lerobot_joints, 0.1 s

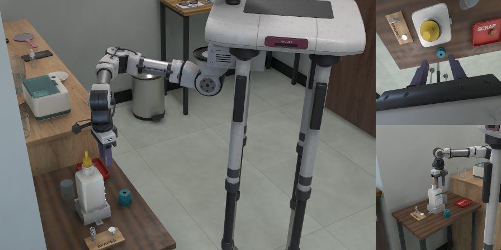R joints 2 98 -84 106 -80 93 -116, 539 380 221, 0 0 -100, 65 -76 0, 46. Torso joints 603. Base. Camera 26 1685 1204, 15 -84 -53, -98 -18 1
{"j1.pos": 1.7, "j2.pos": 98.3, "j3.pos": -84.4, "j4.pos": 105.6, "j5.pos": -80.4, "j6.pos": 93.2, "j7.pos": -115.9, "grip.pos": 42, "t1.pos": 603.0, "forward.pos": 0.0, "left.pos": 0.0, "turn_left.pos": 0.0}

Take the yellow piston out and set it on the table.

{"j1.pos": -1.9, "j2.pos": 101.5, "j3.pos": -81.8, "j4.pos": 96.0, "j5.pos": -77.5, "j6.pos": 96.9, "j7.pos": -121.0, "grip.pos": 42, "t1.pos": 602.9, "forward.pos": -0.2, "left.pos": 0.1, "turn_left.pos": 0.0}
